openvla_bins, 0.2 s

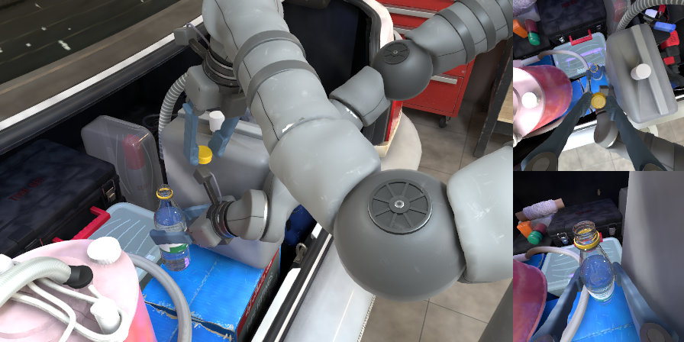R -176 112 901, -74 15 66, 50 -54 68, 55. L -84 -34 718, -28 62 73, 80 -28 54, 30. Camera 922, 0 -79 -62

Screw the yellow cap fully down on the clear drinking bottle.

130 129 126 131 124 131 93 128 128 128 128 128 128 39
